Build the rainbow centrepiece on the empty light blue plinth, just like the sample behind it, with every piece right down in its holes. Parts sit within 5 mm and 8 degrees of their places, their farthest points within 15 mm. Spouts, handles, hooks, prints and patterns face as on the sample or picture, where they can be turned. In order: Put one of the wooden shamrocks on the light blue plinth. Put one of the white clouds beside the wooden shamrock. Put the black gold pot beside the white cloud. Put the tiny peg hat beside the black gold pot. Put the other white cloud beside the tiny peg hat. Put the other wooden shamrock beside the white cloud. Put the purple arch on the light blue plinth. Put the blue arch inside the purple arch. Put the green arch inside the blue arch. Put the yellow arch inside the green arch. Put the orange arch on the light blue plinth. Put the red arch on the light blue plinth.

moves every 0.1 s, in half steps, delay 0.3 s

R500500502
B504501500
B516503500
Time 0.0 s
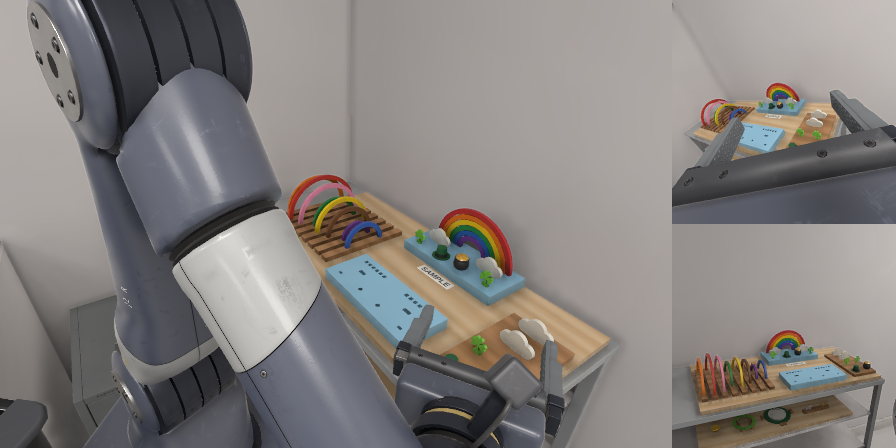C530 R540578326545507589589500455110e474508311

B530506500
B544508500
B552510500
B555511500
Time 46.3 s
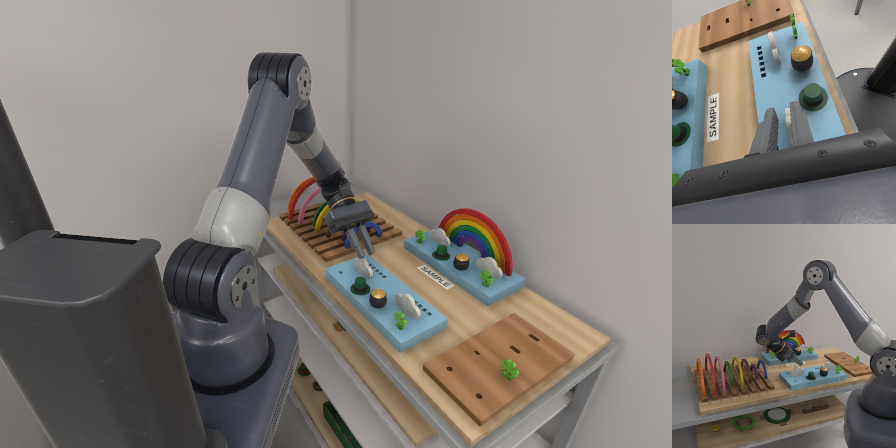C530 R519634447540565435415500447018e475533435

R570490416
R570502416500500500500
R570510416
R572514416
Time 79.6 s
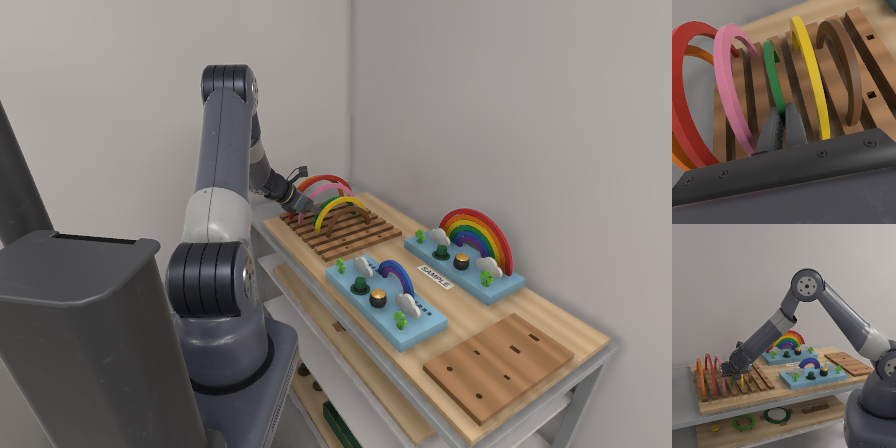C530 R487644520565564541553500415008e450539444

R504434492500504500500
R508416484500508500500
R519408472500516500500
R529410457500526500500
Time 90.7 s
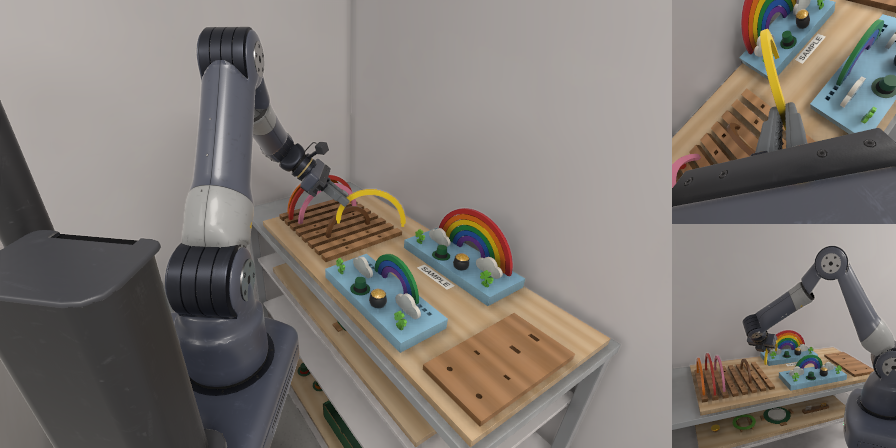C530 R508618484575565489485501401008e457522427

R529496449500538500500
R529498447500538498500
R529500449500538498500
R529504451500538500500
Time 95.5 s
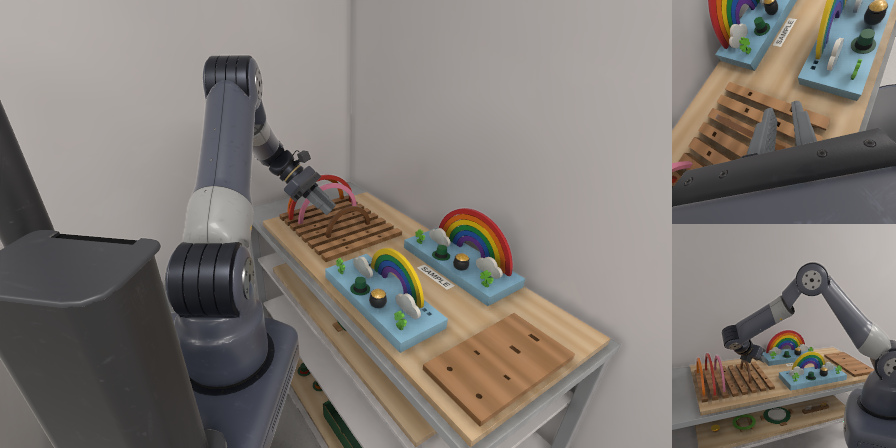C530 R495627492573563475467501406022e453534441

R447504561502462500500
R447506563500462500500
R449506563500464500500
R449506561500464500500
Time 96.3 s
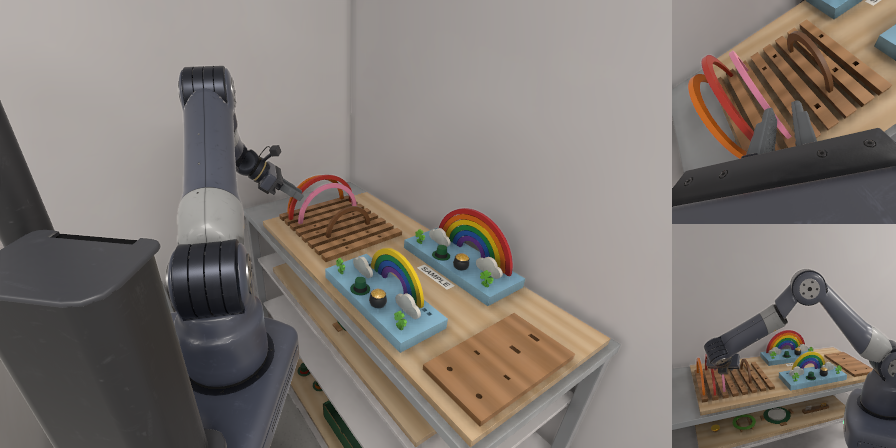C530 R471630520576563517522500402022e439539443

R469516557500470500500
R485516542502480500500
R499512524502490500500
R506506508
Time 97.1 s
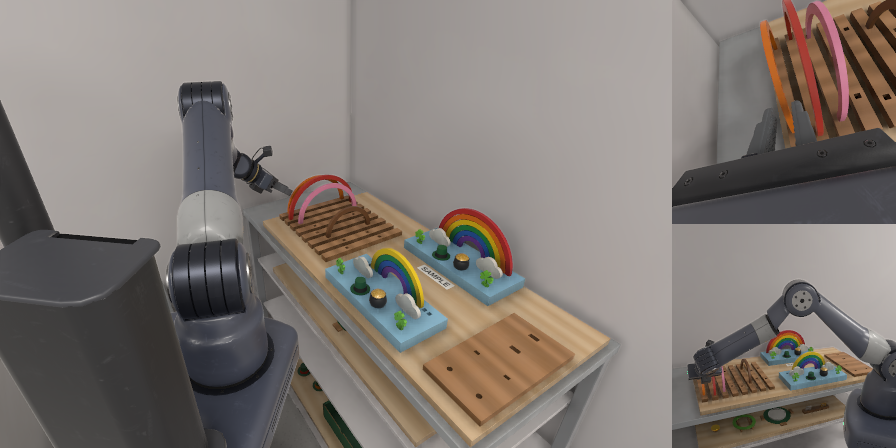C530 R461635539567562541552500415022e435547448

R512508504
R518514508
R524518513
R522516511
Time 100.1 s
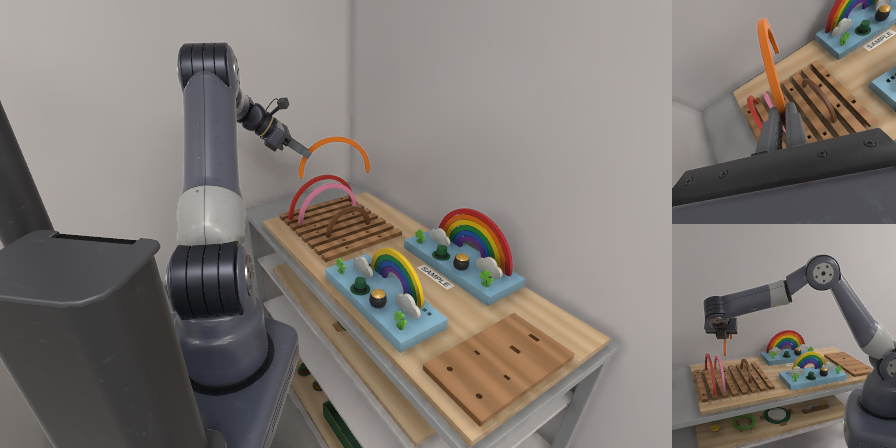C530 R481598521577563514517500402008e444529435

R552502423500540500500
R550506423500538500500
R552510423500538500500
R550512423500538500500
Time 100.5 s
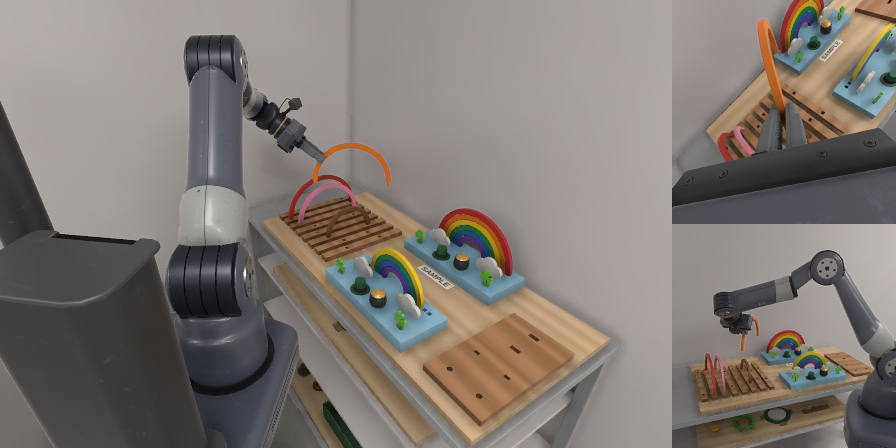C530 R492596504578562491489501401008e449525431

R550516423500538500500
R548520425500538500500
R550522425500538500500
R548526425498538500500
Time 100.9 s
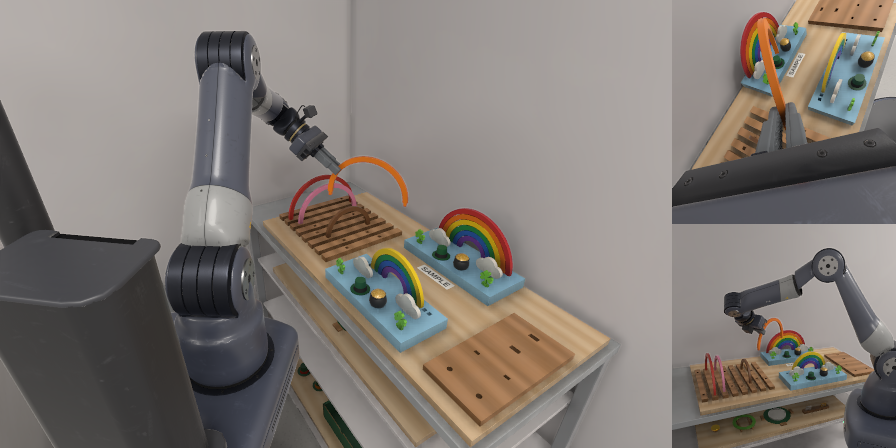C530 R503599488572562470461501408008e455524429

R546530427500538500500
R546538427500538500500
R546550429500536500500
R542562433500534500500
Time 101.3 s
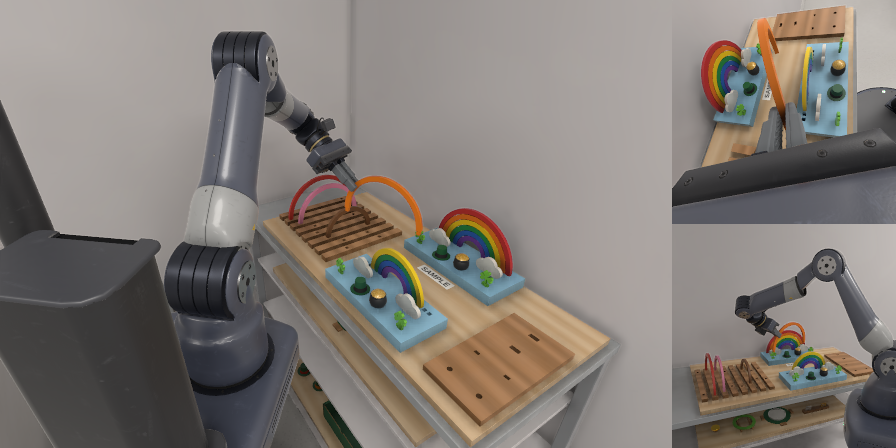C530 R513604472561562451437500423008e462524429

R533568447500528500500
R521566466500518500500
R510554482500510500500
R504534492
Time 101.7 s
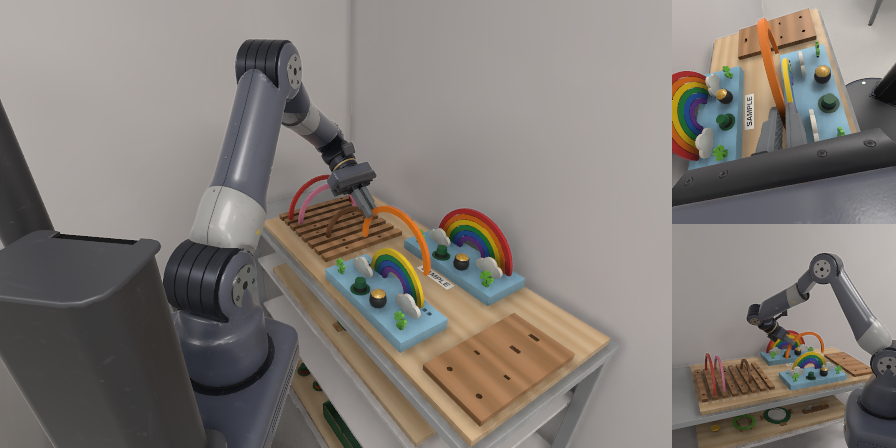C530 R522614459547562438420501440008e472527430

R500514498
hold
hold
hold
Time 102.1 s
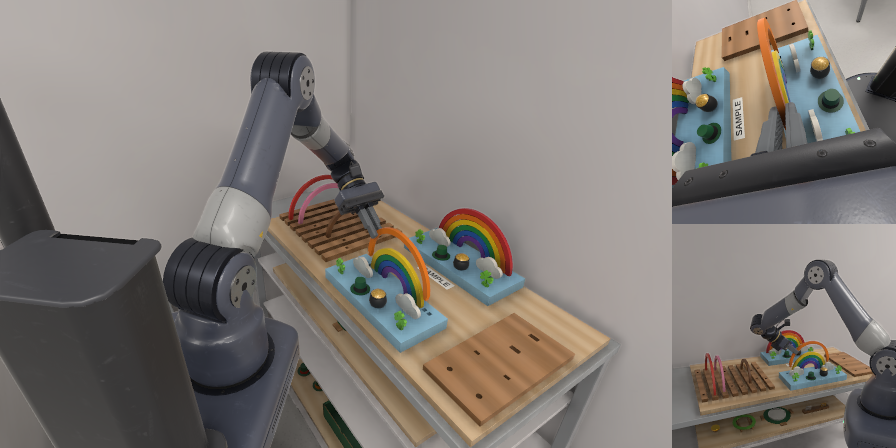C530 R525627454541562433415500448008e477533434

hold
R500510498
R500520498
R500528498
R500528500
R500524500
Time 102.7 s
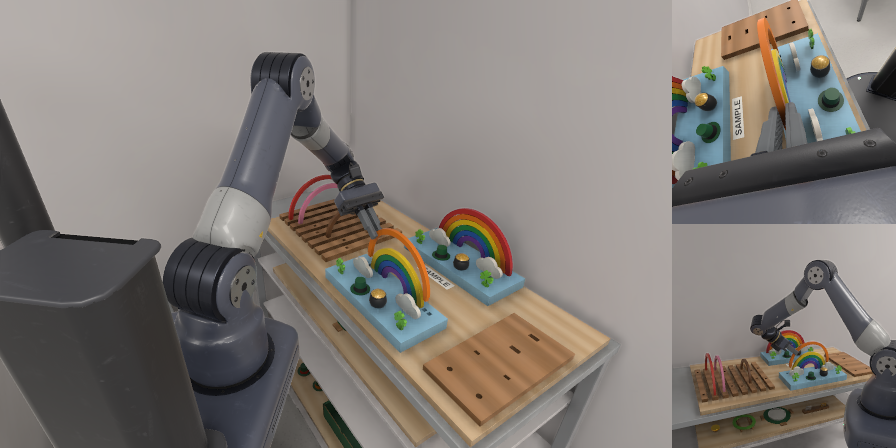C530 R525627454541562434415501448008e477533434

R500518498
R500516498
R500512498
hold
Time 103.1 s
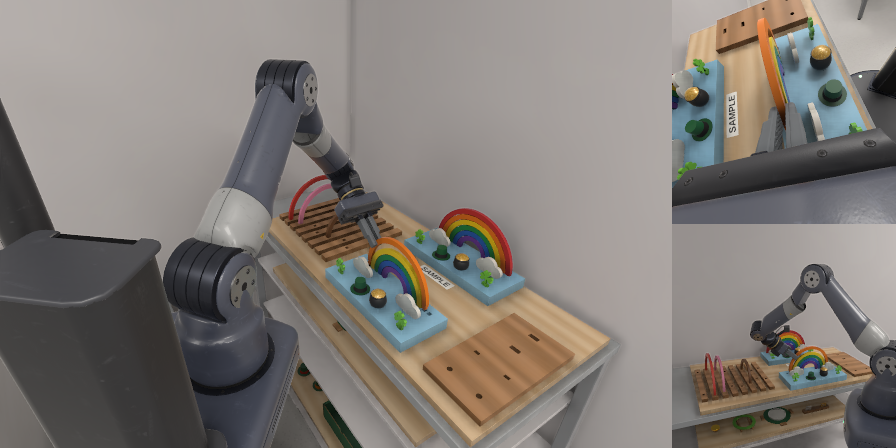C530 R525633454541562434415500448008e478536437

R500500498
hold
hold
R500500498500500500510
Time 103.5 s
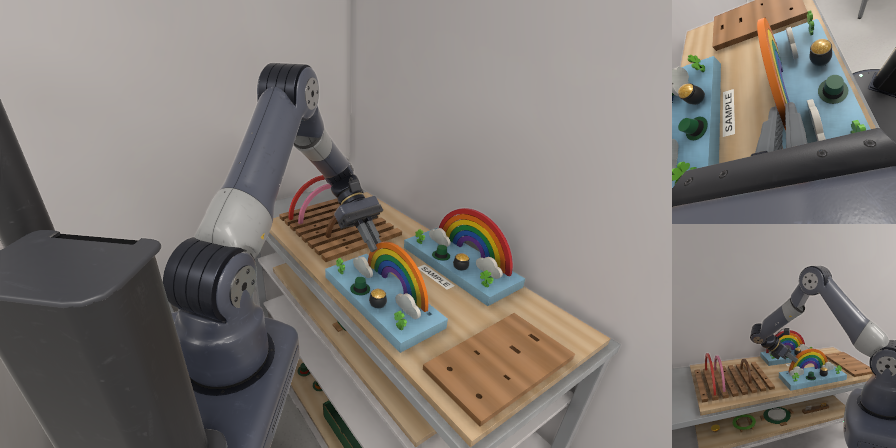C530 R525636454541562433415500448008e478538438

hold
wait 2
R496494504
R492488512
R481480526500494500500
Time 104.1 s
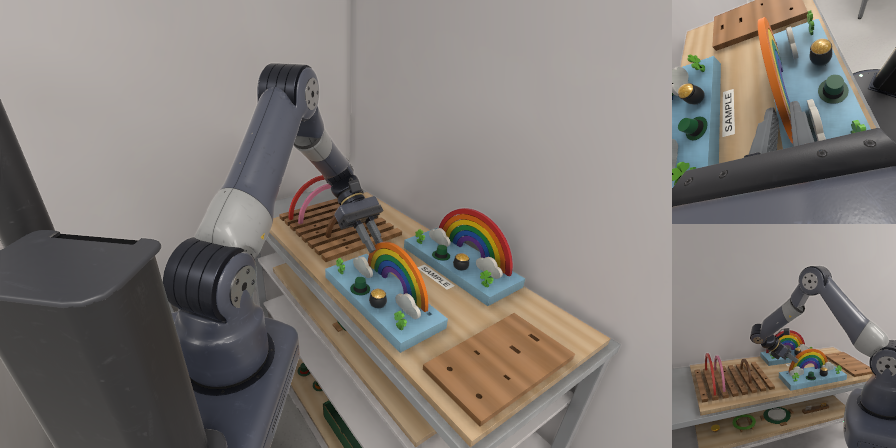C530 R525636454541562433415500448018e478538438

R467474543500486500500
R455474557502478500504
R446478565500468500500
R447486563500462500500
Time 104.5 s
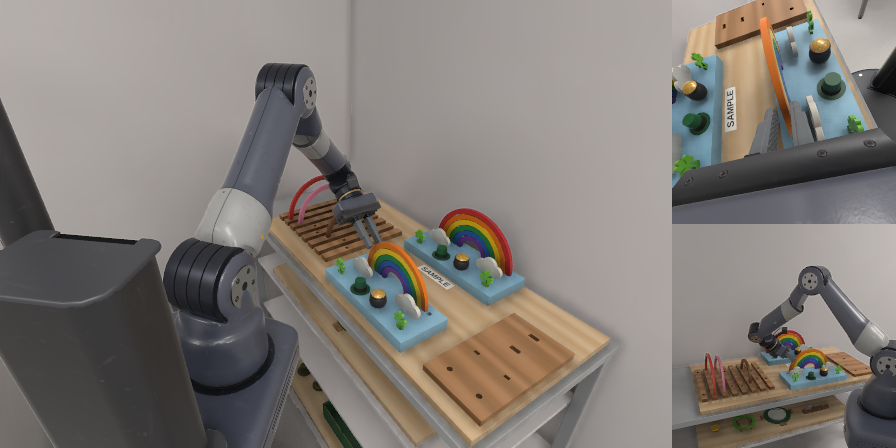C530 R523634457542562434416500446018e476538439

R449492561500462500500
R451494559500462500500
R451496557500462500500
R451496557500460502500
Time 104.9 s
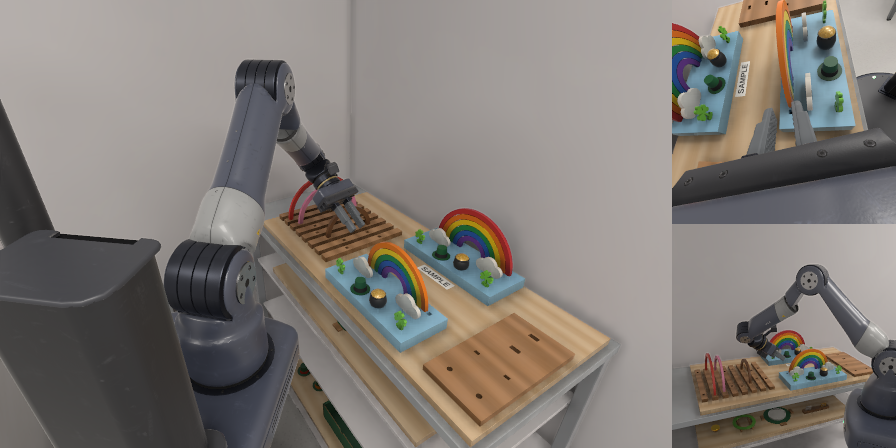C530 R512630471556562445430500429022e466536441

R451496555500462502500
R451498555502462500500
R451500555502462500500
R451500555500462500500
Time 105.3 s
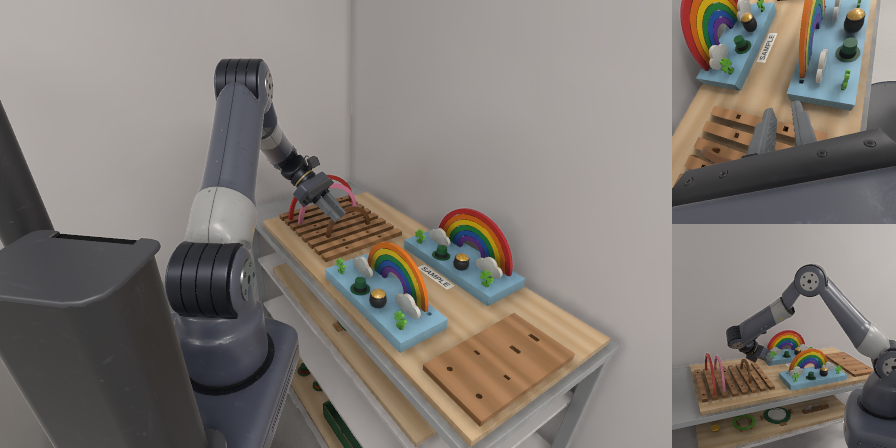C530 R501629484569562463453500412022e456536442

R451500555500460500500
R451500555502460500500
R451500553502462502500
R451502553500460502500
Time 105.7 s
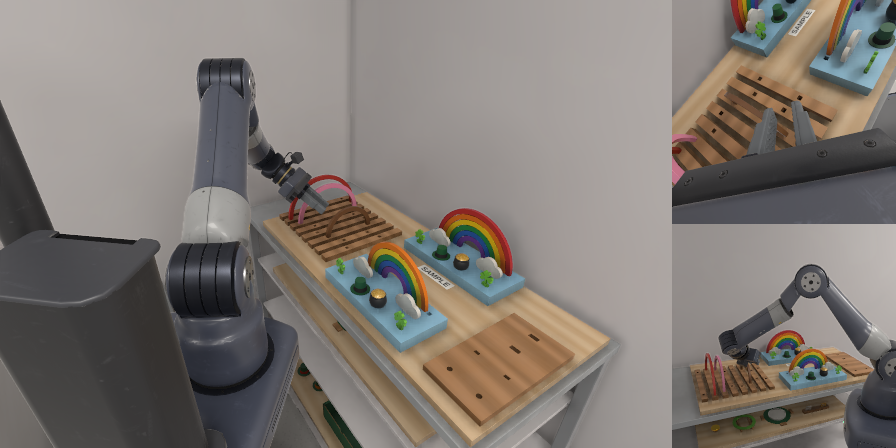C530 R490629497577562484480500402022e448536442

R451502553500460500500
R449502553500462500500
R449502555500462500500
R453504555502462500500
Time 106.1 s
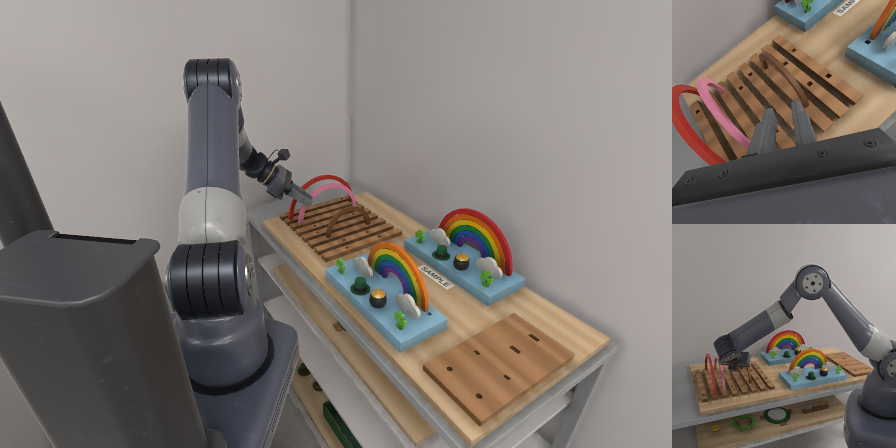C530 R479629509577563507510500400022e442536441

R457506555502462502500
R467508545500468502500
R483508532500480500500
R496506516502490500500
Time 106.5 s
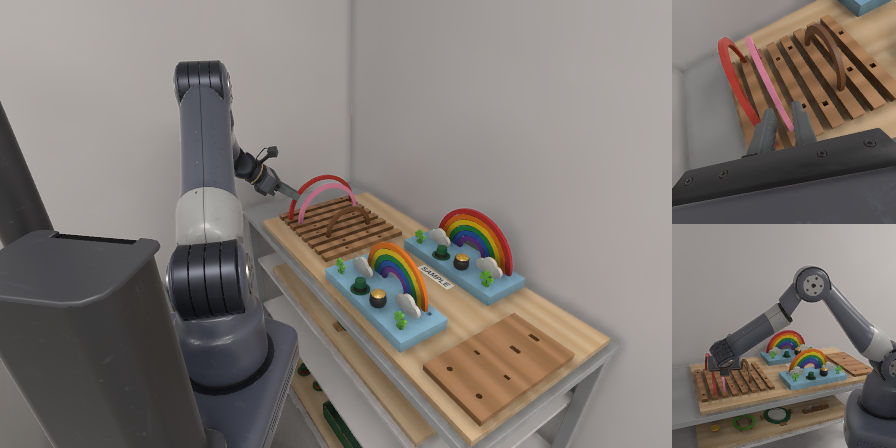C530 R468630521572562529538500407022e438537441

R502502506
hold
R502498496500500500500
hold
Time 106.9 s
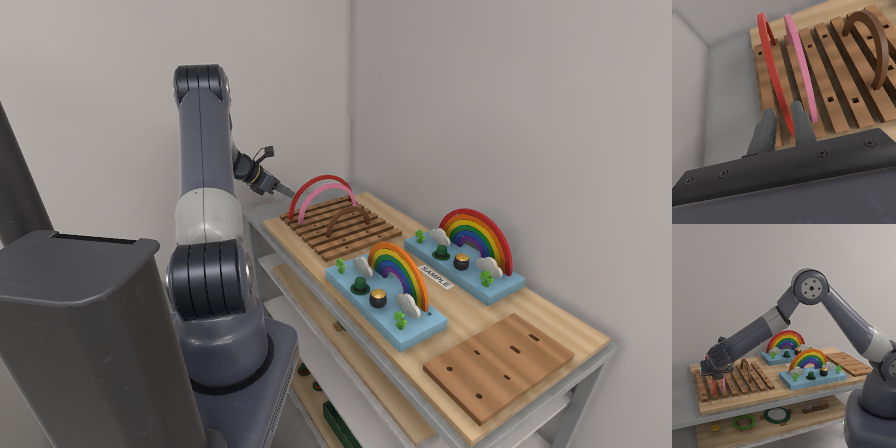C530 R463632529567563540552500415022e437538442

R502500498
R508504502
R514510506
R520516510
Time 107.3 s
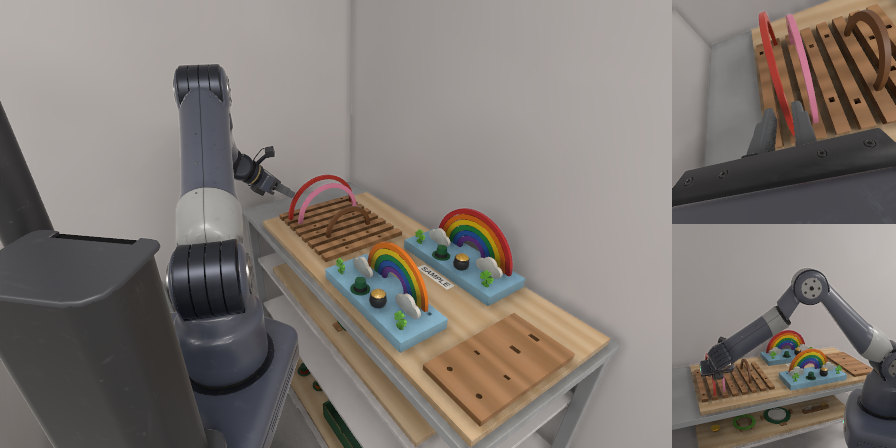C530 R464632529566563541553500415022e437538443

R522518513
R518514508
R510508504
hold
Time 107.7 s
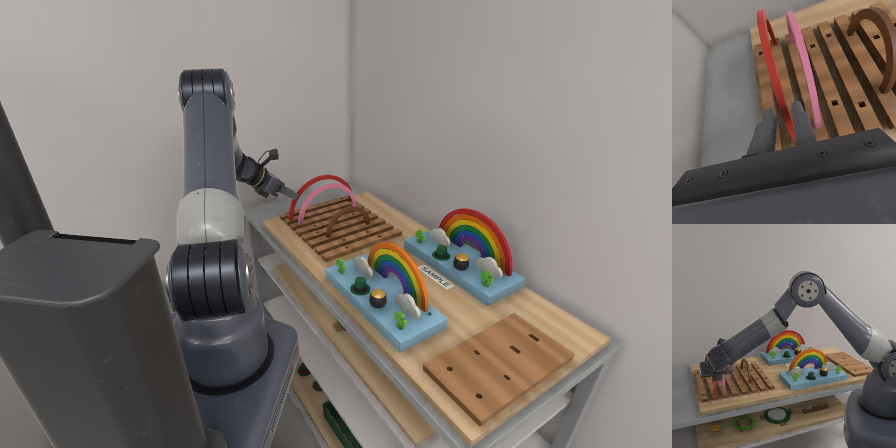C530 R467635531566563541553500415022e438540444

R502498498
R502498496500500500478
hold
hold
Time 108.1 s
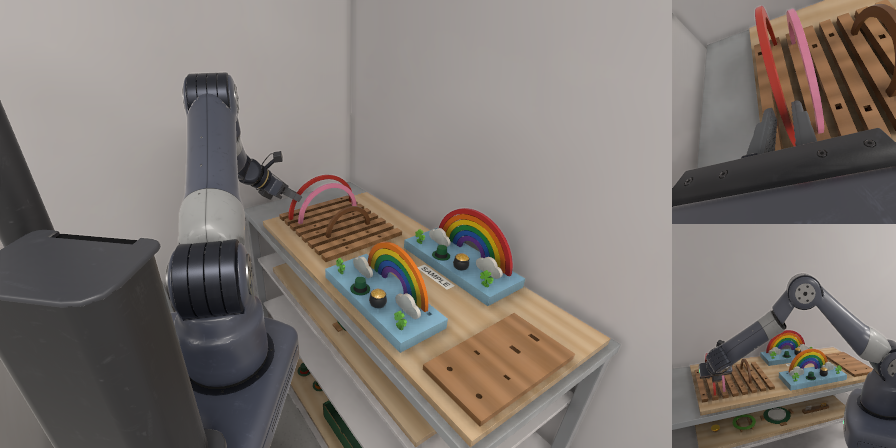C530 R468637533566563541553500415022e439542446

hold
R502496498
R502488498
R500478498
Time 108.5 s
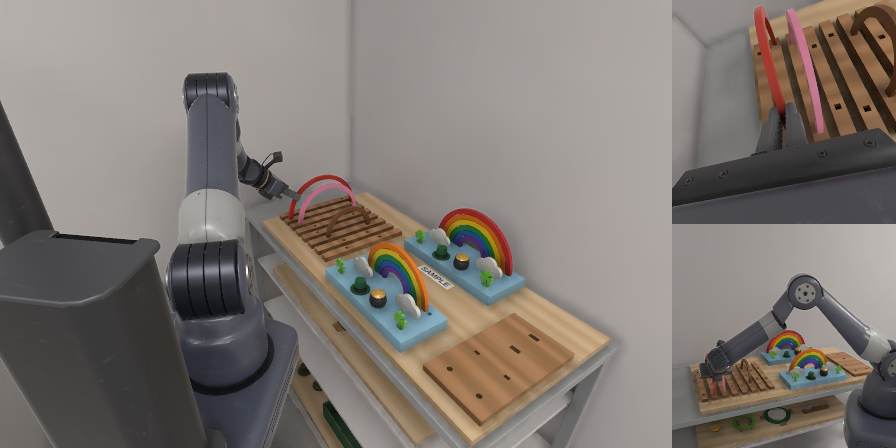C530 R468637533566563541553500415008e440542446

R500462496
R502448494
R512426486502508500500
R523412475500516500500
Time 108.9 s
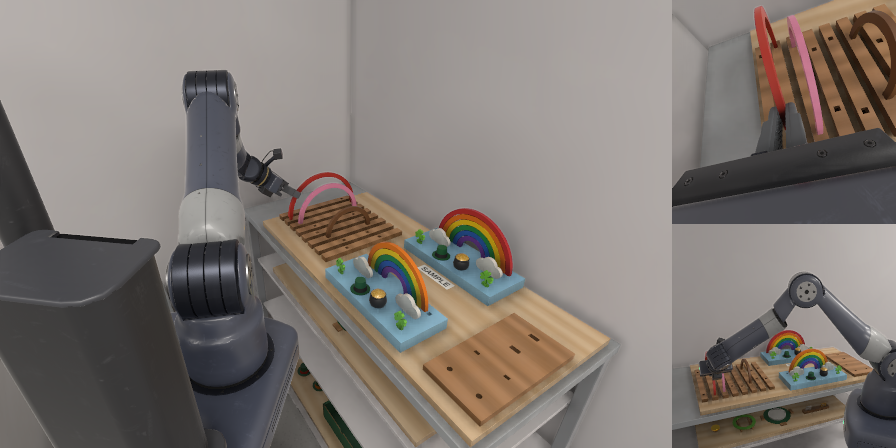C530 R468634533566563541553500415008e440541445

R533412459500524500500
R543426443500532500500
R550440435500536500500
R552456433500538500500
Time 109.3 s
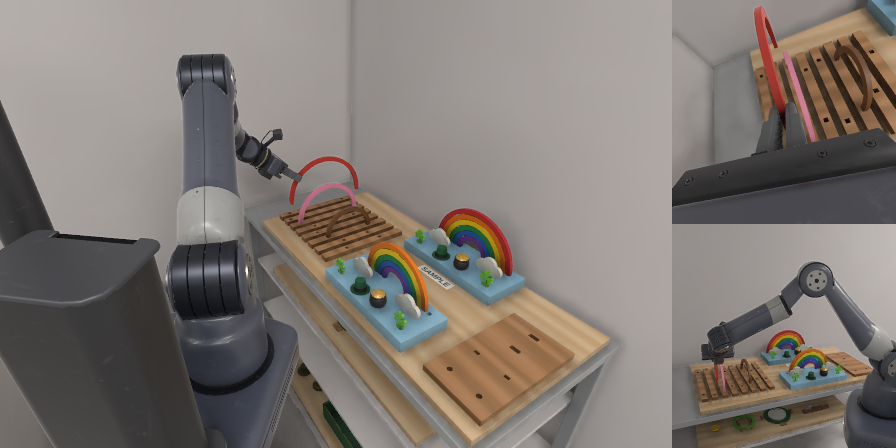C530 R471618529569563536546500411008e441533439

R552470433500538500500
R550478433500538500500
R550484435500538500500
R550488433500540500500
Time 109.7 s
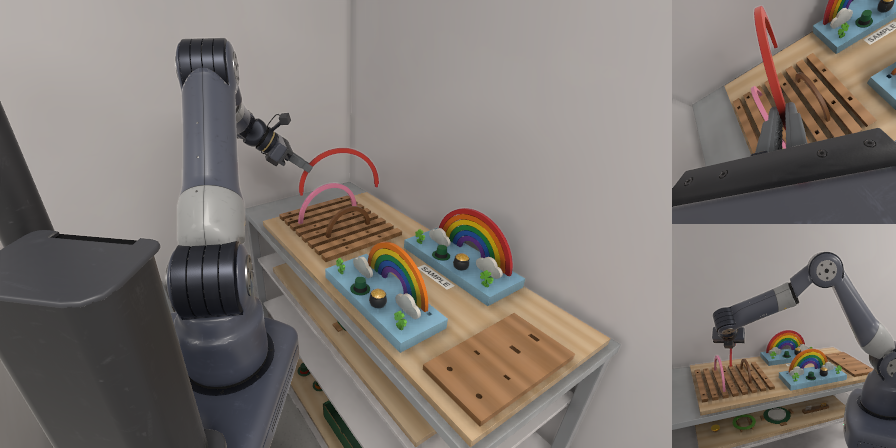C530 R482606515576563517521501402008e445527432

R550492433498540500500
R548494433498538500500
R548496435500538498500
R546500435500538498500
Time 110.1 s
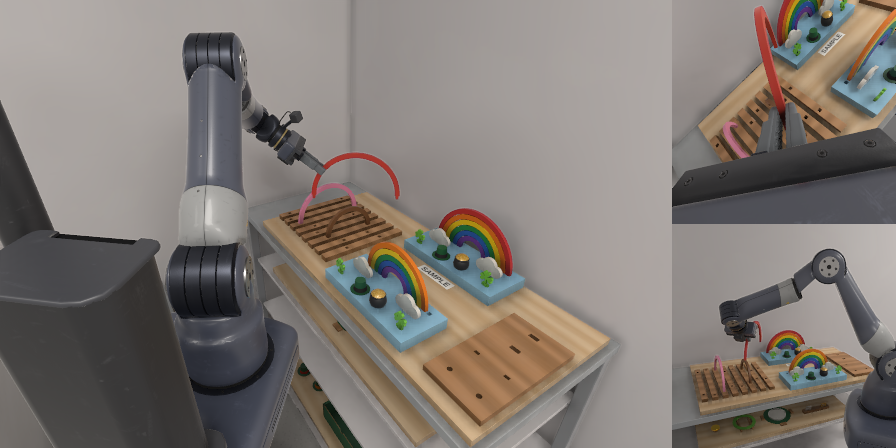C530 R491603503577563497495501400008e449524430

R546502433500538500500
R546504435500538500500
R546506435500538500500
R544510435500538500500
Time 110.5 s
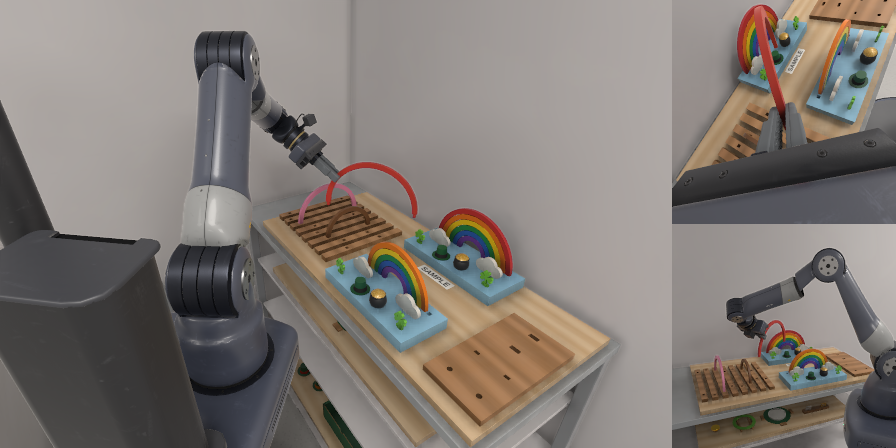C530 R502603487573563472464501407008e454524429

R543514437500538500500
R541520437500538500500
R541532437500538500500
R541546439500536500500
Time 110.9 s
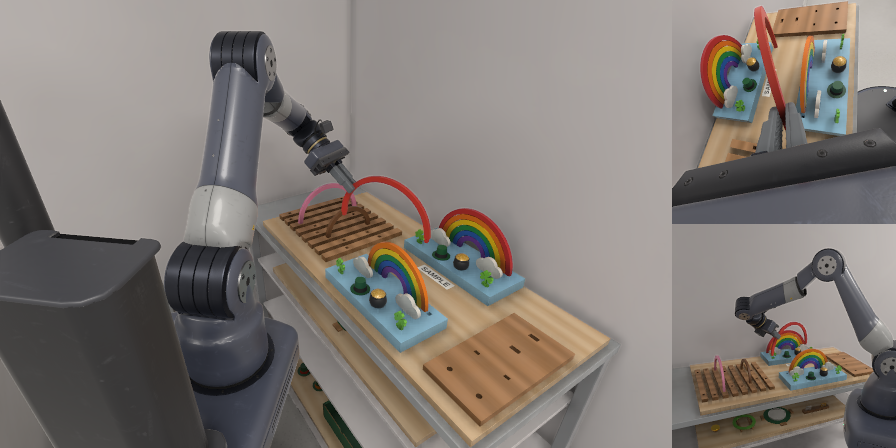C530 R512605473561563453438501421008e461524429

R533558451498530500500
R523564465500520500500
R512556480500512500500
R506536492
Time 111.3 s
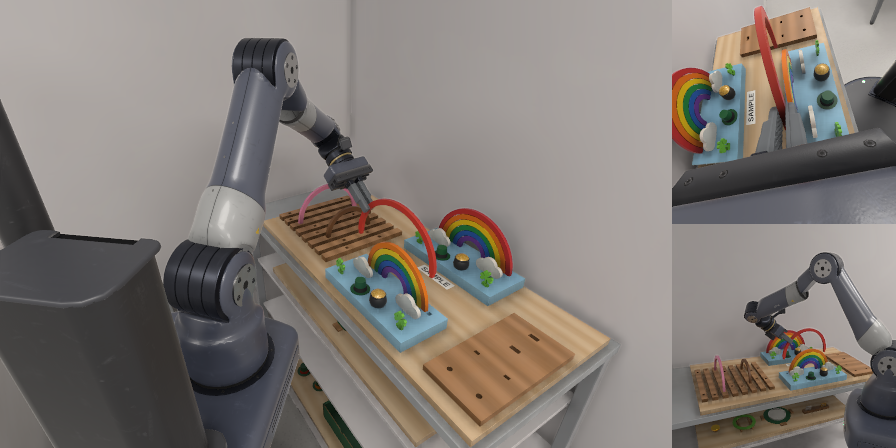C530 R521613460546563437419501441008e470527430

R502518498
hold
hold
hold
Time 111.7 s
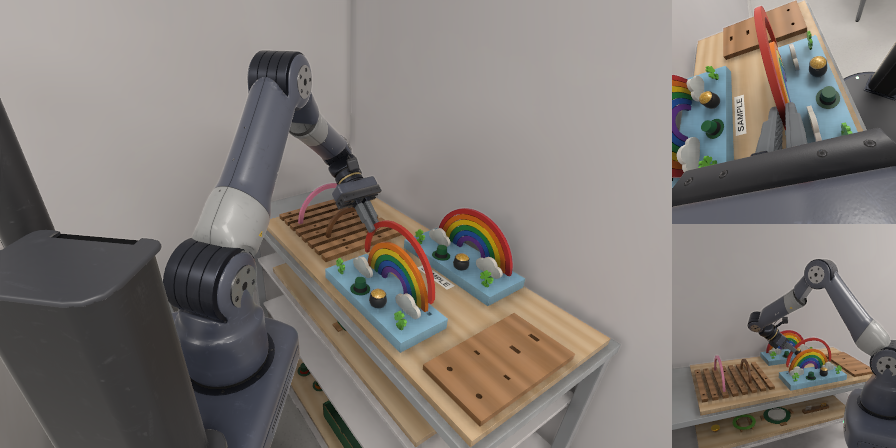C530 R523624457541563434415500448008e475532434

hold
R498508498
R498520498
R500528498
R500530500
R500526498
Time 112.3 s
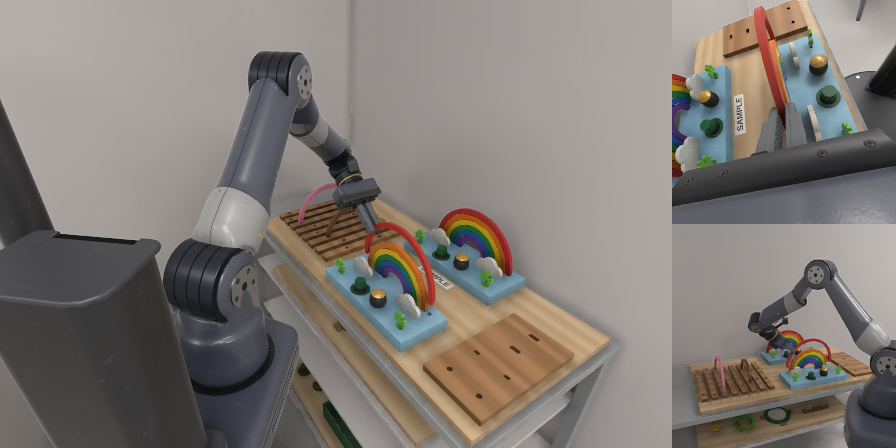C530 R523625456541563434415500447008e476533434

R500518498
R500514498
R500512498
R500506498
